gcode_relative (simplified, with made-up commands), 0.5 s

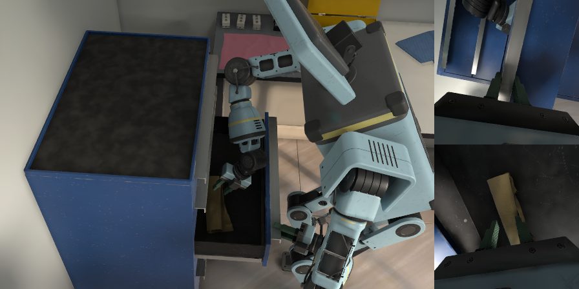R 427 -81 564, 53 0 -85, -85 -1 -53, 36. L 229 115 623, 94 -33 1, 1 0 -100, 24. Base. Camera 406 990 1961, 3 -68 -73, -100 -6 3

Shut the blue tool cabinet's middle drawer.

T1 G91 G1 X-39.8 Y-7.3 Z58.5
T2 G91 G1 X0.0 Y0.0 Z0.0 A0.0 B0.0 C0.0 S11.9
